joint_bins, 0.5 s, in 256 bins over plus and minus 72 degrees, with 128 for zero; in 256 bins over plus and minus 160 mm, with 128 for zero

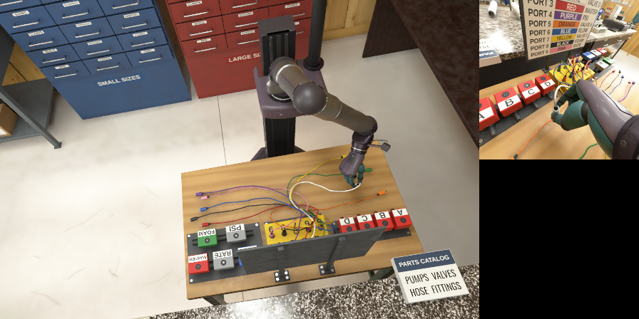R joints -4 59 49 115 75 -76 2, 470 214 164, 35 21 -91, 54 -84 1, 3, tips 16 34 124, 16 59 126, 6 45 63, -10 43 56, -22 42 51. Torso joints 855. Base. Camera 1012 -174 1408, -51 -4 -86, 12 99 -12

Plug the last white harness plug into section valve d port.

145 129 116 115 97 154 127 0 128 128 128 128 128 128 128 128 128 128 128 128 128 128 128 128 128 128 128
